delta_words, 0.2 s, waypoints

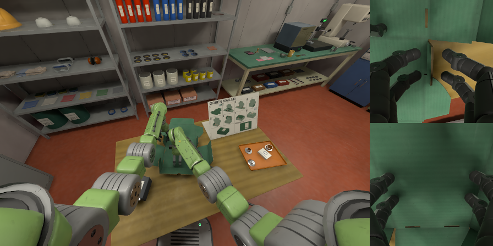R -49 797 388, -2 100 0, -2 0 -100, 102, tips 19 -58 146, 18 60 146, -18 59 147, -18 -59 146. L -154 746 501, 0 99 -15, -100 0 2, 29, tips 19 22 146, 18 -23 147, -18 -23 147, -18 23 147. Base. Camera 814, 0 75 66, 100 0 0

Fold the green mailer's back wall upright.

R right 2 down 16 near 3 tipleft 1 close 15t499502501i500478502m500499500r500502501 L down 5 away 1 tipaway 0 open 1t500499499i500500500m500500500r500500500 B500500500
